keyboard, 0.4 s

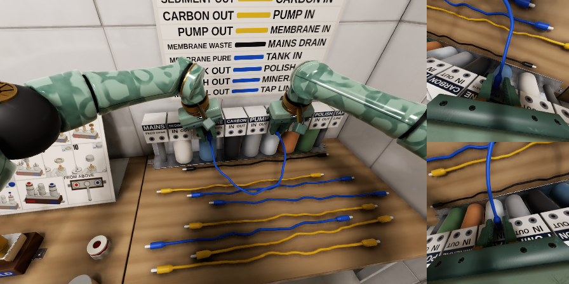R 208 346 487, -5 93 36, -99 0 -14, 21. L -15 347 456, 22 95 22, -96 25 -13, 23. Base. Head -5 39. Camera 490, 0 63 78, 100 0 0

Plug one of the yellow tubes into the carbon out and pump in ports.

R> d2 r19 s7 L> a5 r20 s5 x2
